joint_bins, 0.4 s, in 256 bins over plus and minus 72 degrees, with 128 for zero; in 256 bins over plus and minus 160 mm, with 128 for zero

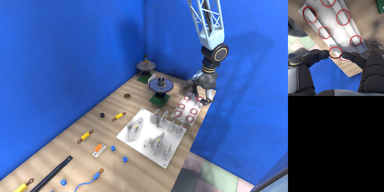R joints 3 79 -31 106 -85 -31 88, 532 -281 54, 0 0 -100, 97 -25 0, 32, tips 0 -30 158, 30 106 171, 0 25 160, -30 102 173. Torso joints 855. Camera 184 282 597, 64 -39 -66, -53 -85 -1

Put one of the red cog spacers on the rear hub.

121 111 118 140 113 123 105 29 128 128 128 128 128 128 128 128 128 128 128 128 130
